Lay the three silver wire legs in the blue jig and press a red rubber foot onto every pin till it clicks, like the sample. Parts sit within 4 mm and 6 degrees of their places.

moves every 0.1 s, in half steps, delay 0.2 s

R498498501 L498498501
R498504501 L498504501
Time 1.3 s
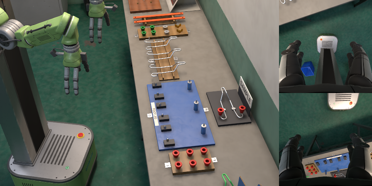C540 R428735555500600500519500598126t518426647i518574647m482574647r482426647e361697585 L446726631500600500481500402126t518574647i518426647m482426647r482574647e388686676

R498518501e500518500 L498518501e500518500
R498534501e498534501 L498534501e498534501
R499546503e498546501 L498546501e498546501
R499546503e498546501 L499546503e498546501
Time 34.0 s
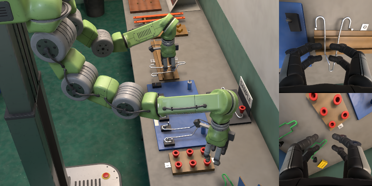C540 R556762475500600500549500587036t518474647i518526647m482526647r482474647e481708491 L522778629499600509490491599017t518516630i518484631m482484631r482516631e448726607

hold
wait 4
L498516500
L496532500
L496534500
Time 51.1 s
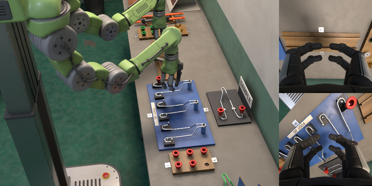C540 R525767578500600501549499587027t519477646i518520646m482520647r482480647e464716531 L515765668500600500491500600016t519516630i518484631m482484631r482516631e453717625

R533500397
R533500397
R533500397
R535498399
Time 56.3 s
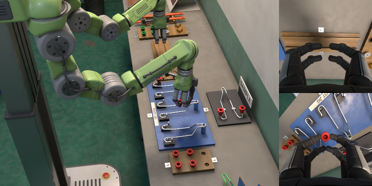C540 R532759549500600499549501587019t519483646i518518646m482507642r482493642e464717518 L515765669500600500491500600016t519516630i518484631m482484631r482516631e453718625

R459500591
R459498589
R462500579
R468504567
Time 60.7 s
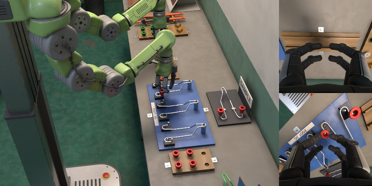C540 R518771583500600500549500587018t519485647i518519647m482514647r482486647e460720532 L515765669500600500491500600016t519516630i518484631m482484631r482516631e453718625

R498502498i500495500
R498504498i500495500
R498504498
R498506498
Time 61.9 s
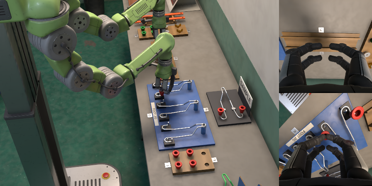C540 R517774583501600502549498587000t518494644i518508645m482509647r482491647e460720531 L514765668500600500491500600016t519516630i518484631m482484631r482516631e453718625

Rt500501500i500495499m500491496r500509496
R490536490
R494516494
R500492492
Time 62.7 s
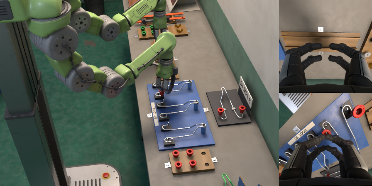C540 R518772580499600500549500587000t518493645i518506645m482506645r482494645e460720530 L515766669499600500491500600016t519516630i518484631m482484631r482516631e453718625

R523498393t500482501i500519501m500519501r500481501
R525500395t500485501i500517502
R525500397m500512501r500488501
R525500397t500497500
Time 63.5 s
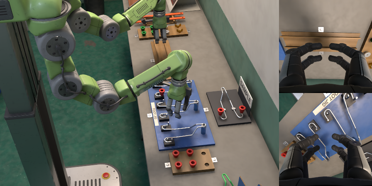C540 R529768535500600501549500587035t518474646i518526647m482526647r482474647e458723511 L515765669500600500491500600016t519516630i518484631m482484631r482516631e453718625

R523500397
R523500397
R523498397
R523498399
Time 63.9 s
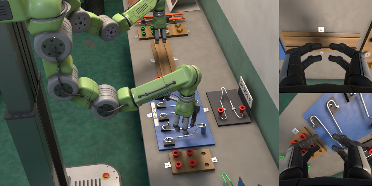C540 R535768512500600501549500587036t518474646i518526647m482526647r482474647e460722504 L515765669500600500491500600016t519516630i518484631m482484631r482516631e453718625

R519500407
R516502421
R514508436
R510516452
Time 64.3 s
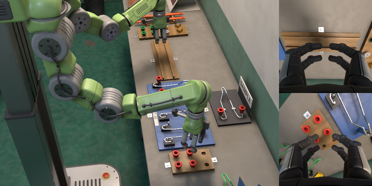C540 R540768491500600501549500587036t518474646i518526647m482526647r482474647e465720497 L515765669500600500491500600016t519516630i518484631m482484631r482516631e453718625

R505518474
R500516492
R498510500
R496506500
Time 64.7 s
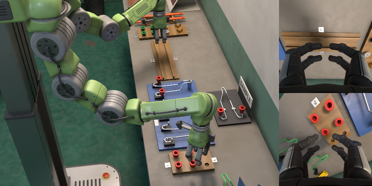C540 R542771482500600500549500587036t518474646i518526647m482526647r482474647e467720495 L515765668500600500491500600016t519516630i518484631m482484631r482516631e453718625

R498502500
hold
R498500500
hold
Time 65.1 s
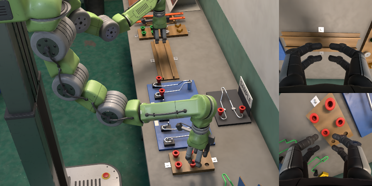C540 R542773482500600500549500587036t518474646i518526647m482526647r482474647e466721495 L515765669500600500491500600016t519516630i518484631m482484631r482516631e453718625

hold
hold
R498498500
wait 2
R498512500
R498526500
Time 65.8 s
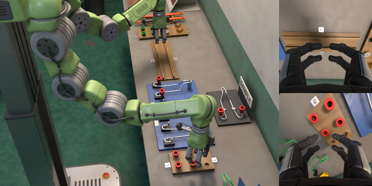C540 R542773482500600500549500587036t518474646i518526647m482526647r482474647e466721495 L515765669500600500491500600016t519516630i518484631m482484631r482516631e453718625

R496532500
R498528500
R498522498
R498514498t500502500i500497500m500497500r500503500
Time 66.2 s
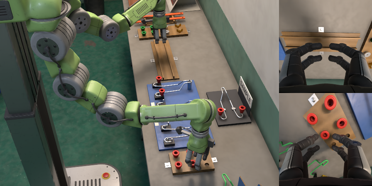C540 R542779482500600500549500587036t518474646i518526647m482526647r482474647e466722495 L515765669500600500491500600016t519516630i518484631m482484631r482516631e453718625

Rt500508500i500491500m500491500r500509500
R498502500t500512500i500488500m500488500r500512500
Rt500503500i500498499m500498499r500502499
Rt500503499i500494498m500495498r500505498
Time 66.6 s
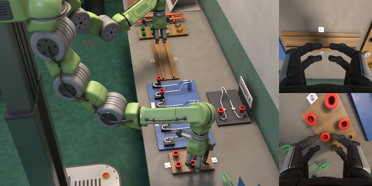C540 R542782482500600500549500587024t518480647i518520647m482519647r482481647e465723495 L515765669500600500491500600016t519516630i518484631m482484631r482516631e453718625

Rt500506497i500489495m500492496r500508496
Rt500508497i500487496m500489496r500511496
R498490500t500508497
R498480500t500510497i500487496m500494498r500506498
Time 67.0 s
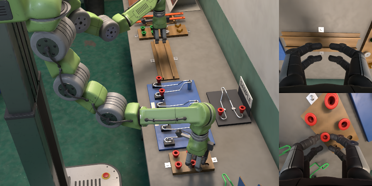C540 R542782482500600500549500587022t518481646i518518646m482513644r482487644e465723495 L515765669500600500491500600016t519516630i518484631m482484631r482516631e453718625

R498470498r500504499
R498460500
R496438508
R493422520e504474506 Le502502500
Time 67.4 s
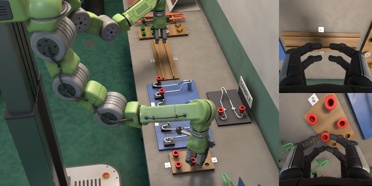C540 R542776482500600500549500587019t518482646i518517646m482507642r482493642e466721495 L515765669500600500491500600016t519516630i518484631m482484631r482516631e453718625

R485430546
R478452575
R473474591
R473486597
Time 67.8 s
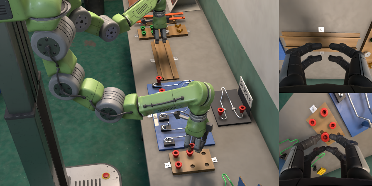C540 R540763490500600500549500587019t518483646i518517646m482507642r482493642e465718497 L515765668500600500491500600016t519516630i518484631m482484631r482516631e453718625

R471494597
R471498597
R473500597
R473500595
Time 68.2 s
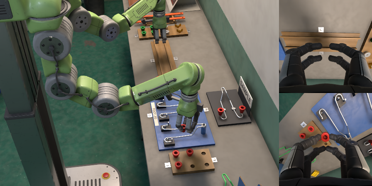C540 R534760511500600499549500587018t518483646i518517646m482507642r482493642e460719504 L515765669500600500491500600016t519516630i518484631m482484631r482516631e453718625

R473498595
R471498597
R471500595
R473500595
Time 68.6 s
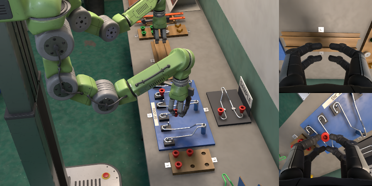C540 R528760533500600499549501587018t518483646i518517646m482507642r482493642e458720511 L515765669500600500491500600016t519516630i518484631m482484631r482516631e453718625

R473498595
R473498593
R477500581
R480504567
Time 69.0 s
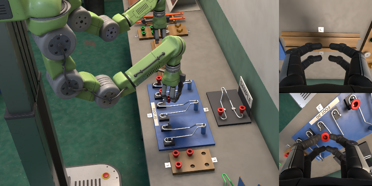C540 R522760557500600499549501587018t518483646i518517646m482507642r482493642e458720520 L515765669500600500491500600016t519516630i518484631m482484631r482516631e453718625

R484512551
R487520538
R493526518
R496524504
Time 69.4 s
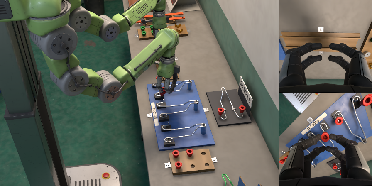C540 R518763570500600499549501587018t518483646i518517646m482507642r482493642e459721525 L515765669500600500491500600016t519516630i518484631m482484631r482516631e453718625

R498514498
hold
hold
hold
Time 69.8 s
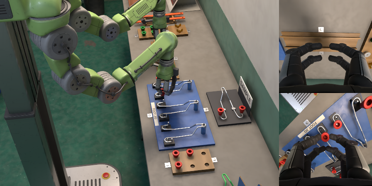C540 R518767571500600500549500587018t518483646i518517646m482507642r482493642e458722525 L515765669500600500491500600016t519516630i518484631m482484631r482516631e453718625

hold
hold
R500498496
hold
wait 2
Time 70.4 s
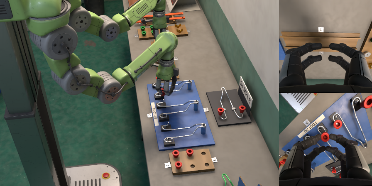C540 R518767571500600500549500587018t518483646i518517646m482507642r482493642e458722525 L515765669500600500491500600016t519516630i518484631m482484631r482516631e453718625

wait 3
R498512496
R498526496
R498526498
R498520498
R498518498
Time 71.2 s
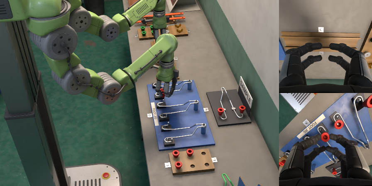C540 R518770571500600500549500587018t518483646i518517646m482507642r482493642e458723525 L515765669500600500491500600016t519516630i518484631m482484631r482516631e453718625

R500514498
hold
R498502496
hold
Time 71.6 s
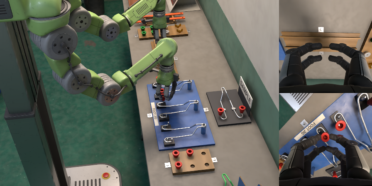C540 R518774571500600500549500587018t518483646i518517646m482507642r482493642e457724525 L515765669500600500491500600016t519516630i518484631m482484631r482516631e453718625

hold
hold
hold
R498510500500500504500
